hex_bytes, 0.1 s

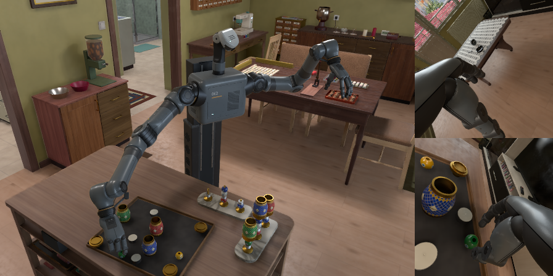R -314 965 867, 0 100 0, 48 0 -88, 24, tips 17 19 123, 26 74 125, 6 43 75, -13 40 67. L 652 575 1534, 0 100 0, -49 0 87, 96, tips 17 13 122, 29 -106 123, 6 -107 125, -18 -107 121. Camera 1020, 1 49 87, 100 -2 0

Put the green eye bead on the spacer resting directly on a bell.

7FF7FE85C800800800C14800800800800800800800800800800800800800800800800800800000800800800800800800800800800800800800
